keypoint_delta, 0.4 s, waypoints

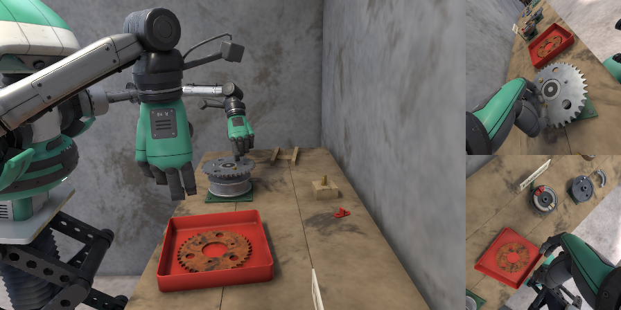R -91 190 485, -6 76 64, 6 65 -76, 39, tips 16 19 124, 24 74 125, 6 73 125, -10 40 66, -22 39 60. L -11 338 947, 1 100 1, -13 -1 99, 2, tips 17 -34 106, 19 -58 109, 7 -45 62, -10 -42 56, -22 -42 51. Base. Camera 1249, -2 32 95, 100 7 0

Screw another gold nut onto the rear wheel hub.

R501500501498503495497497502t500500500i500500500m500500500r500500499l501500500 L499502499513499491485499508t501494497i502509495m500500500r500500500l500500501 B500500500
